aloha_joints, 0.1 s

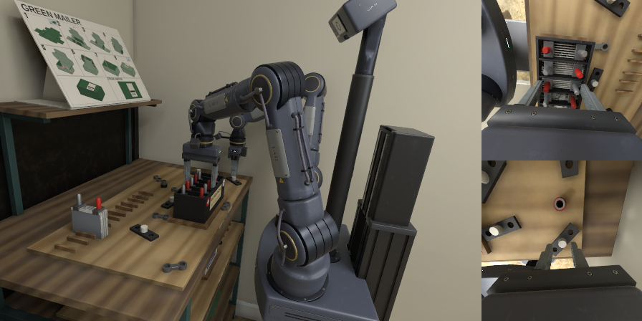R joints -16 2 -29 115 -21 60 -3, 345 -326 59, 0 0 -100, 1 -100 0, 36. L joints -46 28 -10 92 -12 72 132, 392 -9 120, 0 0 -100, 100 -1 0, 77. Torso joints 419. Base. Camera 131 786 449, 16 -94 -29, -98 -20 10
[-0.811, 0.497, -0.167, 1.611, -0.203, 1.259, 2.298, 0.70, -0.279, 0.041, -0.502, 2.008, -0.375, 1.049, -0.055, 0.32, 0.419, 0.000, 0.000, 0.000]

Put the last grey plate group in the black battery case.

[-0.815, 0.492, -0.167, 1.602, -0.203, 1.276, 2.298, 0.76, -0.280, 0.041, -0.502, 2.008, -0.375, 1.049, -0.055, 0.32, 0.419, 0.000, 0.000, 0.000]
